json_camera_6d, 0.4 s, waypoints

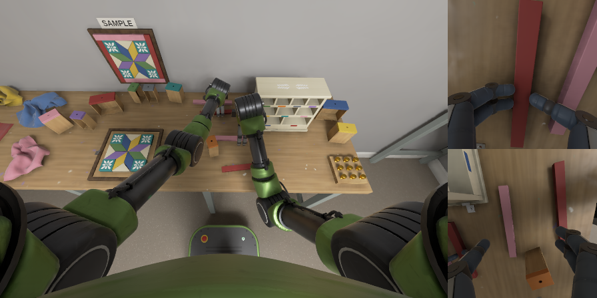R 75 -79 757, 0 50 86, 0 86 -50, 107, tips 0 -63 146, 12 61 147, -12 62 147. L -22 -212 971, 0 50 87, -6 -87 49, 21, tips 0 19 129, 12 -19 131, -12 -19 131. Base. Head 0 60. Camera 747, 0 -50 -87
{"right": {"position": [0.075, -0.079, 0.757], "rotation": [1.000, 0.004, 0.003, -0.002, 0.865, -0.502], "gripper": 0.107, "thumb": [0.000, -0.063, 0.146], "index": [0.012, 0.061, 0.147], "middle": [-0.012, 0.062, 0.147]}, "left": {"position": [-0.022, -0.212, 0.971], "rotation": [-0.998, 0.053, -0.030, -0.061, -0.867, 0.495], "gripper": 0.021, "thumb": [0.000, 0.019, 0.129], "index": [0.012, -0.019, 0.131], "middle": [-0.012, -0.019, 0.131]}, "base": [0.000, 0.000, 0.000], "head": [0.000, 1.046]}

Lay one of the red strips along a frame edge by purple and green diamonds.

{"right": {"position": [0.068, -0.072, 0.842], "rotation": [1.000, 0.013, -0.003, -0.012, 0.867, -0.498], "gripper": 0.074, "thumb": [0.000, -0.045, 0.144], "index": [0.012, 0.042, 0.145], "middle": [-0.012, 0.044, 0.146]}, "left": {"position": [-0.022, -0.212, 0.971], "rotation": [-0.998, 0.053, -0.030, -0.061, -0.867, 0.495], "gripper": 0.015, "thumb": [0.000, 0.015, 0.129], "index": [0.012, -0.016, 0.130], "middle": [-0.012, -0.016, 0.131]}, "base": [0.000, 0.000, 0.000], "head": [0.003, 1.046]}
